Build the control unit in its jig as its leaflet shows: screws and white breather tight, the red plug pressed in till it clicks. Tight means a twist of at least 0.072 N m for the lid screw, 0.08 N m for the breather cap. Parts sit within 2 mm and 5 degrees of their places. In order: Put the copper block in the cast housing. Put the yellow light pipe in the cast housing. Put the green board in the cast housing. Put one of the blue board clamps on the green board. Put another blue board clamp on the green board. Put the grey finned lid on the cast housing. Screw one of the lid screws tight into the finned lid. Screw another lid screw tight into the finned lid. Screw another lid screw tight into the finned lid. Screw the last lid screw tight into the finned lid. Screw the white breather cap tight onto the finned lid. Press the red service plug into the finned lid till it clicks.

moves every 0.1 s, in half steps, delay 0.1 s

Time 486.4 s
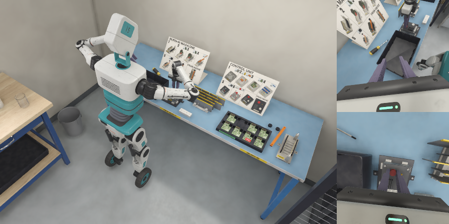C548 R531863637500600500583500444022e556805567 L449815672557582499499500400048e343791685

hold
hold
R500498500500500500514
R500500500500500500510
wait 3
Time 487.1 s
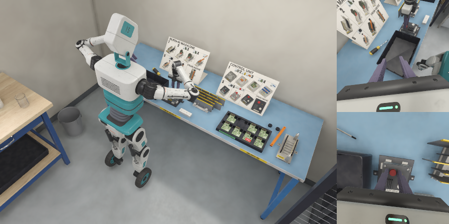C548 R531863637500600500583500444032e556805567 L449815672558582499499500400048e343791685

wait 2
R500488500 L500480500
R500472500 L500458500
R500448500 L500442500
R500430500500500500524e508458510 L500436500
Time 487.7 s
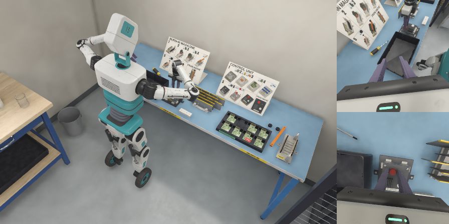C548 R532860637500600500583500444032e556804567 L449811672558582499499500400048e345790686

R500434500e508452510 L502444500
R500450500e507456505 L502458500
R500474500e504472503 L500478500
R500492500
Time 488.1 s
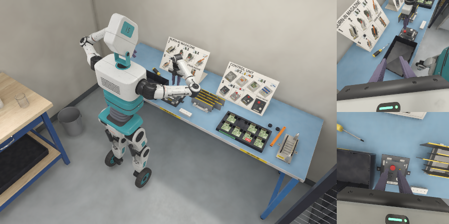C548 R532846637500600500583500444034e558795569 L449798672558582499499500400048e352787690

L500500498
hold
hold
hold
hold
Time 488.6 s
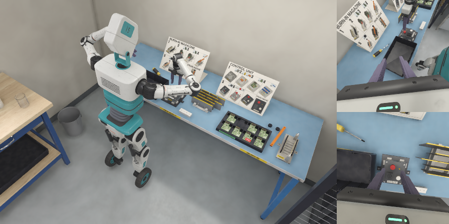C548 R532845637500600500583500444056e558794569 L449798672558582499499500400048e352786690

hold
B500500503
B500500509
B500500516
B500500523
R498500502 L498500502 B500500530
